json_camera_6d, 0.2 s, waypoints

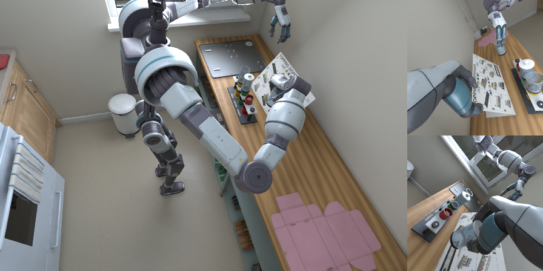R 388 -229 1241, 18 33 93, -28 -89 36, 51, tips 22 21 153, 29 91 155, 6 93 155. L 431 -584 1378, -7 56 82, -55 -71 44, 46, tips 22 -25 153, 30 -91 155, 6 -91 154. Base. Camera 2012, 7 -56 -83
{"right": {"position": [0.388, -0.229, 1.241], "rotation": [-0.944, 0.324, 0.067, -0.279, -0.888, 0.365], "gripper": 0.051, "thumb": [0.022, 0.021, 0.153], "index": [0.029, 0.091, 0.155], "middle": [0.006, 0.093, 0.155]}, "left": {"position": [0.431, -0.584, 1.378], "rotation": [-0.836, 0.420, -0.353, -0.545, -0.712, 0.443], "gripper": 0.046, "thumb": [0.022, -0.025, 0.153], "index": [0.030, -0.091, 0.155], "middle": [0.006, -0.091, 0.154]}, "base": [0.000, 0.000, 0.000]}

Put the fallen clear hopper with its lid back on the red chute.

{"right": {"position": [0.385, -0.233, 1.240], "rotation": [-0.933, 0.358, 0.045, -0.320, -0.879, 0.355], "gripper": 0.036, "thumb": [0.023, 0.040, 0.149], "index": [0.029, 0.079, 0.152], "middle": [0.006, 0.086, 0.153]}, "left": {"position": [0.430, -0.584, 1.378], "rotation": [-0.836, 0.431, -0.341, -0.547, -0.709, 0.445], "gripper": 0.047, "thumb": [0.021, -0.025, 0.153], "index": [0.030, -0.092, 0.154], "middle": [0.006, -0.092, 0.154]}, "base": [0.000, 0.000, 0.001]}
